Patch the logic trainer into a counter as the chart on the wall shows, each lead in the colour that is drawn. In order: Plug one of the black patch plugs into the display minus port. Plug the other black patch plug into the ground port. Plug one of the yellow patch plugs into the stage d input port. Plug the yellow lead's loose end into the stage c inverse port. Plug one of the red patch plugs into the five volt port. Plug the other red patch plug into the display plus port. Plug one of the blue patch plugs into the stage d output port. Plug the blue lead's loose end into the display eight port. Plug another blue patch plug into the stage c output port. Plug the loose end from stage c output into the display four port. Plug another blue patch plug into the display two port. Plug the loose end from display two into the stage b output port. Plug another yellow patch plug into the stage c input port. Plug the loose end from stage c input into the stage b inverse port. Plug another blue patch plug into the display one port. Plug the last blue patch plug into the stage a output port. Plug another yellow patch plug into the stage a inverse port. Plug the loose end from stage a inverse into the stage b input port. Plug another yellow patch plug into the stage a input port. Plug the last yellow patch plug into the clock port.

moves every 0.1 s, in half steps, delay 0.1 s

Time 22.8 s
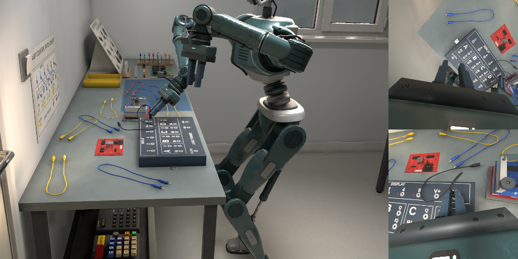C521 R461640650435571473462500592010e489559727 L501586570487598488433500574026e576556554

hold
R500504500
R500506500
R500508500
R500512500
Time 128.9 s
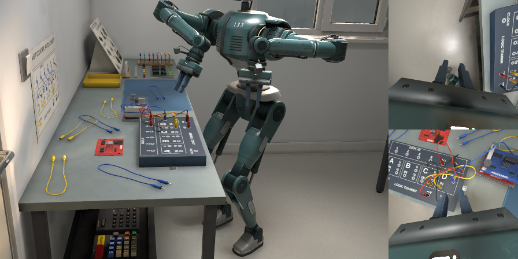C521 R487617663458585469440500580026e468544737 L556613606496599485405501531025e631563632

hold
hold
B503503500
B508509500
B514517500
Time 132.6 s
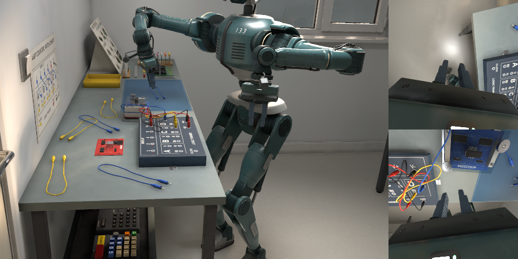C521 R457620688527596509467500594026e444556758 L553613558496599485405501531025e628563583

R453514622513514463500e523524588
R454520620511514462500
R454532613510512463500
R456548610509512465500
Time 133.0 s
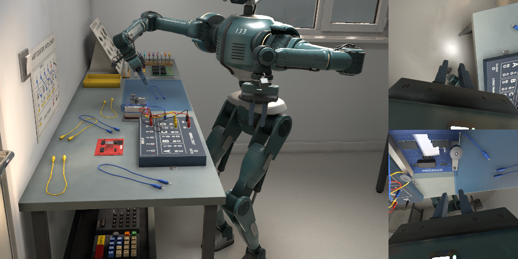C521 R447624713553584512477501597026e449562774 L553613558496599485405501531025e628563583

R459568598507510471500
R464582584507510476500
R472586561504506483500
R482580538502504489500e488526475
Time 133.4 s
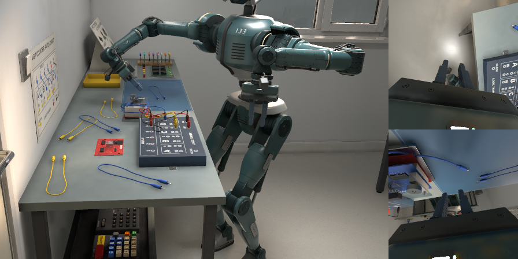C521 R440640731568572511484500599026e449569775 L553613558496599485405501531025e628563583

R491562521e492516480
R496538507
R499520502502500501500
hold
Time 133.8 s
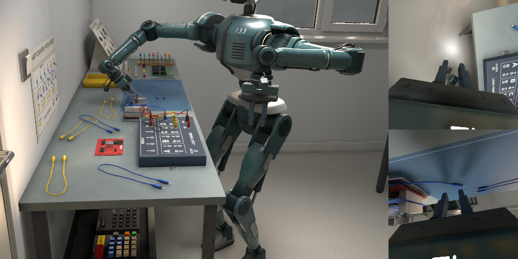C521 R439649734570571511485500599026e448572772 L553613558496599485405501531025e628563583

hold
hold
hold
R502500501
R505502503500496500500
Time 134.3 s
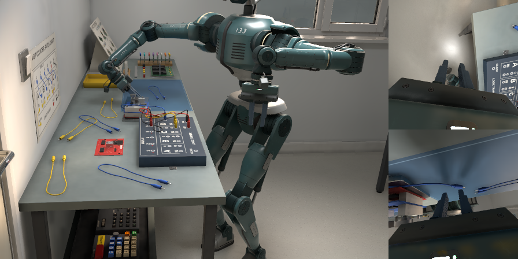C521 R439649734570571511485500599026e448572772 L553613558496599485405501531025e628563583

R508504506500494500500
R510504507500494500500
R510504507500496500500
R510504507500494500500
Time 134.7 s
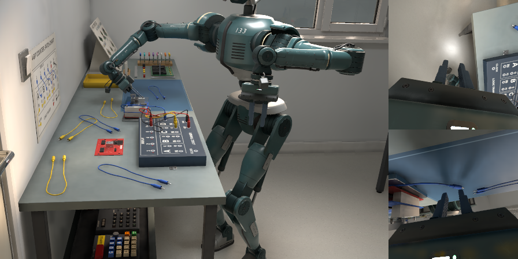C521 R441650735569571514481500598026e448572773 L553613558496599485405501531025e628563583

R510504507500494500500
R510504507500494500500
R510504507500496500500
R510504507500496500500
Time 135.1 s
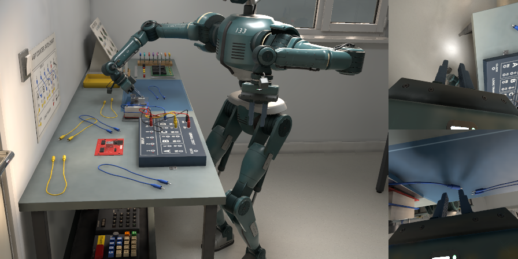C521 R443651737569571517477500597026e449572774 L553613558496599485405501531025e628563583

R507506507500496500500
R505508503
R502510501
R500512500
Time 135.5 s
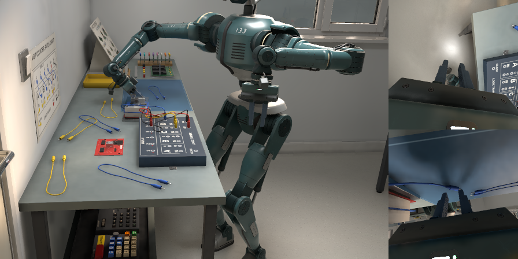C521 R444652738568571518475500597026e449572774 L553613558496599485405501531025e628563583

R498512499
R498512499
R500512500
R500512500
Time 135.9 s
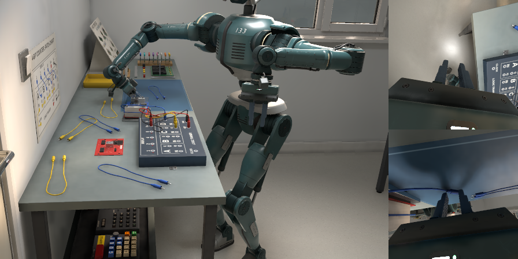C521 R444655738568571518475500597026e449573773 L553613558496599485405501531025e628563583

R500512500
R500500500
hold
hold
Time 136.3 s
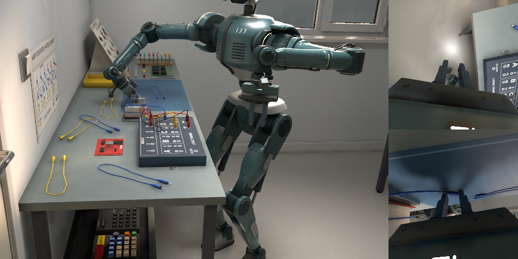C521 R444655738568571518475500597026e449573773 L553613558496599485405501531025e628563583

hold
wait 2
R500500500500500500474
hold
hold
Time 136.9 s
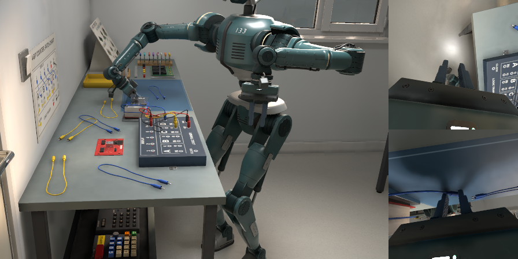C521 R444655738568571518475500597016e449573773 L553613558496599485405501531025e628563583

hold
hold
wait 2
R498490499
R496472499
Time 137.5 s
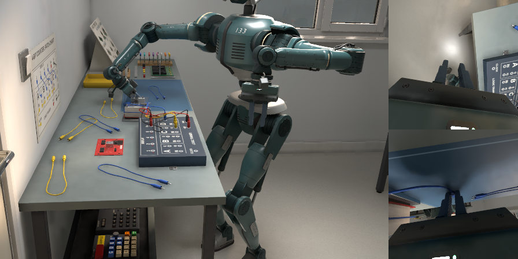C521 R444655738568571518475500597010e449573773 L553613558496599485405501531025e628563583

R469454492
R431448481498500499500
R399450464497500501500
R388458452498500506500
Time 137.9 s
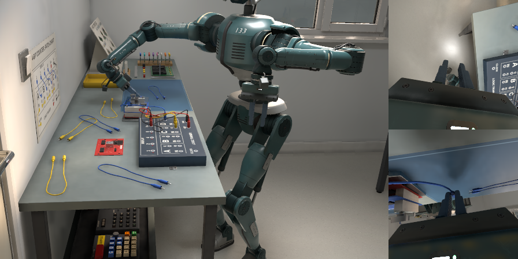C521 R432645734568571517475501597010e446572767 L553613558496599485405501531025e628563583

R402448435498500513500
R429430419496500521500e483464431
R455414408493500529500e493446464
R473408403491502535500
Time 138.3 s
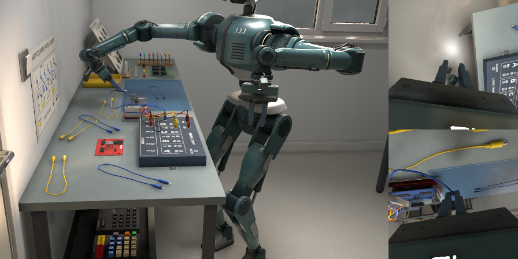C521 R416631718558580515475500597010e442566752 L553613558496599485405501531025e628563583

R485414396489504546500
R494426390486506558500
R501448393485508567500
R506468401485508574500
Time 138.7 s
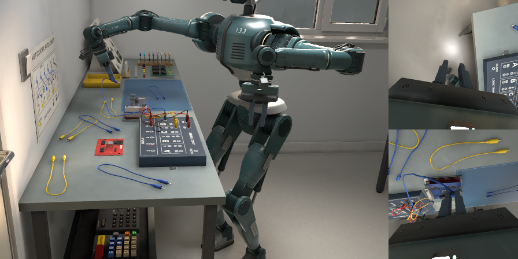C521 R413616696523597505479500598010e443555755 L553613558496599485405501531025e628563583

R515486405485508577500
R527494405485508577500
R545500403487506570500
R565502399490504563500e498470420
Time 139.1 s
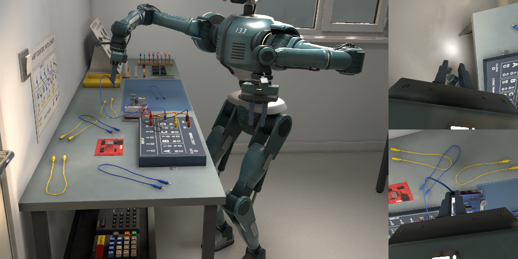C521 R419614676469595495483500599010e444549752 L553613558496599485405501531025e628563583

R579506399491504549500e501474390
R590508401493504539500e509482371
R595510404496504528500
R599512409496502521500
